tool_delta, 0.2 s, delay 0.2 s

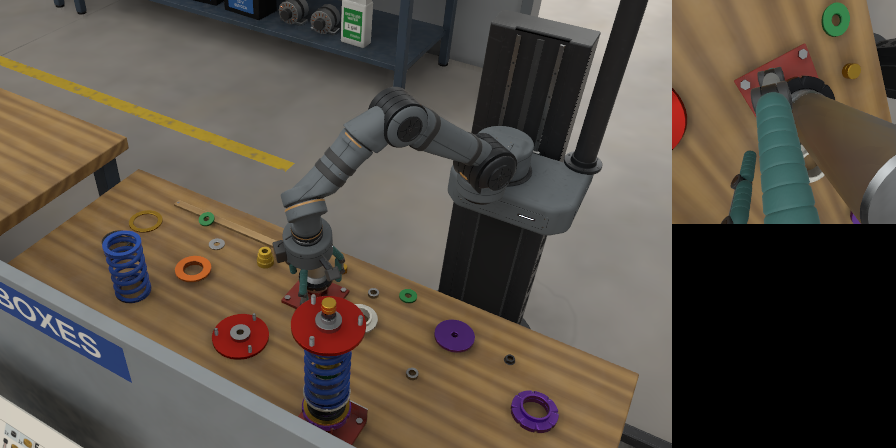R -27 1089 1066, 5 97 23, 21 -23 95, 104. Base. Camera 1159, 2 65 76, 100 -2 0

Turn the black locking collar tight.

R480509502499523405500 B500500500
